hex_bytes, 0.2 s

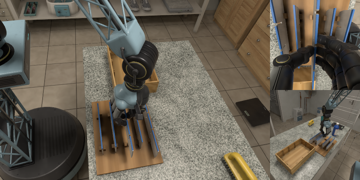R 16 618 363, -10 100 -2, -97 -10 -20, 0, tips 0 -12 175, 30 10 177, 0 9 177, -30 9 177. Camera 1610, 6 79 62, 100 -8 0

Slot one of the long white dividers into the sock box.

7FA81F6CB800800800FFB800800800800800800800800800800800800
